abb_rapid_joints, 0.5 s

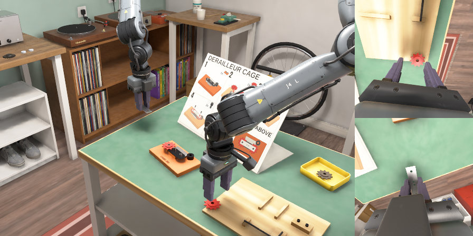R joints 59 38 -119 88 -41 -22 41, 345 -244 945, 0 0 -100, 100 10 0, 21. L joints 17 33 -52 73 -51 -44 13, 356 243 900, -1 -1 -100, 98 18 -1, 55. Torso joints 751. Base. Camera 830 819 1539, -45 -75 -49, -86 51 0
T_ROB_R: MoveAbsJ [59.4,38.1,-118.8,88.3,-40.6,-22.4,40.8], vmax, fine, tool0;
T_ROB_R: g_MoveTo 21.4;
T_ROB_L: MoveAbsJ [17.1,33.1,-52.1,73.2,-51.2,-44.1,12.8], vmax, fine, tool0;
T_ROB_L: g_MoveTo 55.1;
Set_torso [750.9];
Set_base [0.0,0.0,0.0];

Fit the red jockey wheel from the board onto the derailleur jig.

T_ROB_R: MoveAbsJ [59.5,38.1,-118.8,88.3,-40.6,-22.4,40.8], vmax, fine, tool0;
T_ROB_R: g_MoveTo 0.0;
T_ROB_L: MoveAbsJ [18.6,31.4,-52.3,70.2,-50.7,-44.1,11.9], vmax, fine, tool0;
Set_base [-0.2,0.2,0.0];
